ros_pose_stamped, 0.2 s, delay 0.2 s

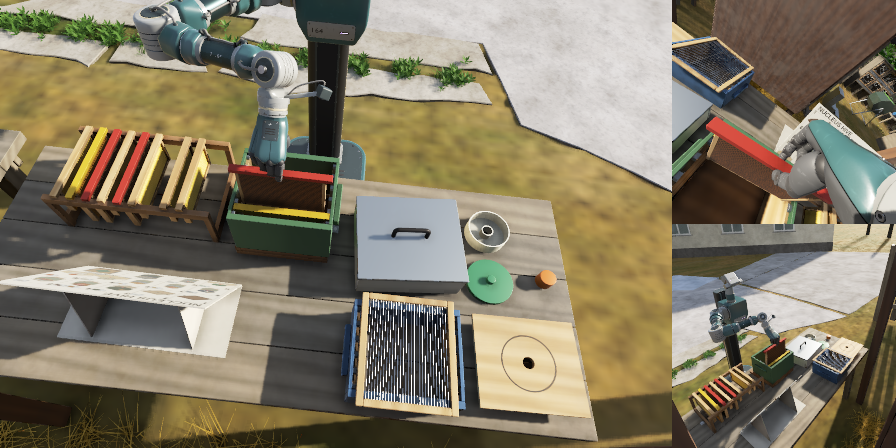R 598 -51 303, 0 0 -100, 100 -2 0, 6, tips 15 31 124, 16 59 126, 7 45 63, -10 42 56, -22 41 51. Base. Camera 1144 87 1052, -50 0 -87, -9 99 5
pose: {position: {x: 0.5978, y: -0.0512, z: 0.3032}, orientation: {x: 0.713, y: 0.701, z: -0.001, w: 0.000}}
gripper: {position: 0.0059}
thumb: {thumb_x: 0.0150, thumb_y: 0.0315, thumb_z: 0.1243}
index: {index_x: 0.0157, index_y: 0.0593, index_z: 0.1257}
middle: {middle_x: 0.0068, middle_y: 0.0454, middle_z: 0.0628}
ring: {ring_x: -0.0103, ring_y: 0.0419, ring_z: 0.0563}
little: {little_x: -0.0216, little_y: 0.0413, little_z: 0.0514}
base: {forward: 0.0000, left: 0.0000, turn_left: 0.000}

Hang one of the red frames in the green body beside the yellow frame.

pose: {position: {x: 0.5963, y: -0.0519, z: 0.2130}, orientation: {x: 0.713, y: 0.701, z: 0.000, w: 0.001}}
gripper: {position: 0.0000}
thumb: {thumb_x: 0.0163, thumb_y: 0.0448, thumb_z: 0.1203}
index: {index_x: 0.0178, index_y: 0.0466, index_z: 0.1213}
middle: {middle_x: 0.0067, middle_y: 0.0454, middle_z: 0.0627}
ring: {ring_x: -0.0105, ring_y: 0.0421, ring_z: 0.0561}
little: {little_x: -0.0211, little_y: 0.0413, little_z: 0.0513}
base: {forward: 0.0001, left: 0.0000, turn_left: 0.000}
